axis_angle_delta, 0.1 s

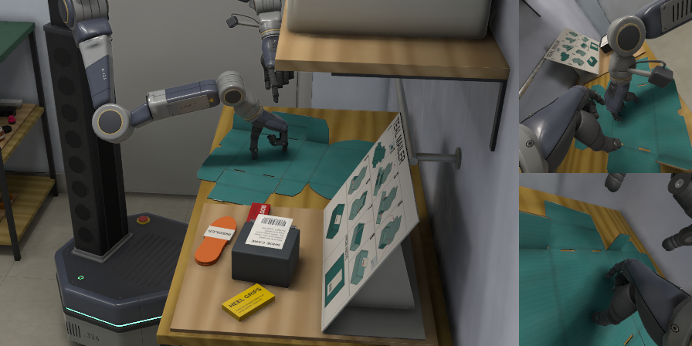R 523 -61 17, 2 0 -100, 63 78 1, 51, tips 11 2 124, 16 91 126, 6 44 74, -10 41 66, -22 39 59. L 499 -1 159, 3 -3 -100, -61 79 -5, 51, tips 15 -1 124, 15 -92 125, 6 -43 75, -10 -40 66, -21 -39 60. Base. Camera 1251 -1682 985, -37 78 -50, 90 43 1

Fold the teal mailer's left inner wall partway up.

right position: -0.3 0.3 -1.1; rotation: -0.18 0.93 0.32 0.9; gripper: 3.6; thumb: 0.9 0.7 0.1; index: 0.2 0.4 0.0; middle: 0.0 0.0 0.0; ring: 0.0 0.0 0.0; little: 0.0 0.0 0.0
left position: 0.1 0.1 0.0; rotation: -0.66 -0.49 0.57 0.4; thumb: 0.0 0.0 0.0; index: 0.0 0.1 0.0; middle: 0.0 0.0 0.0; ring: 0.0 0.0 0.0; little: 0.1 0.0 -0.1
base: 0.0 0.0 0.0
